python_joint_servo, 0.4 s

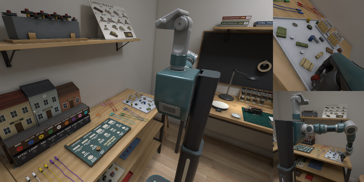R joints -17 103 -48 89 36 21 51, 330 -539 26, 0 0 -100, 96 26 0, 5, tips 15 31 124, 16 58 125, 6 44 67, -10 40 59, -21 40 53. Torso joints 746. Base. Camera -118 651 680, 48 -78 -40, -85 -53 2
arm.servo_j([-0.290, 1.795, -0.833, 1.558, 0.624, 0.373, 0.882])
arm.gripper.move(0.005)
arm.move_thumb(0.015, 0.031, 0.124)
arm.move_index(0.016, 0.058, 0.125)
arm.move_middle(0.006, 0.044, 0.067)
arm.move_ring(-0.010, 0.040, 0.059)
arm.move_little(-0.021, 0.040, 0.053)
torso.move(0.746)
base.move(0.000, 0.000, 0.000)

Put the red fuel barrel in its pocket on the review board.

arm.servo_j([-0.256, 1.855, -0.876, 1.597, 0.661, 0.389, 0.878])
arm.gripper.move(0.000)
arm.move_thumb(0.016, 0.039, 0.122)
arm.move_index(0.017, 0.051, 0.123)
arm.move_middle(0.006, 0.045, 0.064)
arm.move_ring(-0.011, 0.042, 0.057)
arm.move_little(-0.021, 0.041, 0.052)
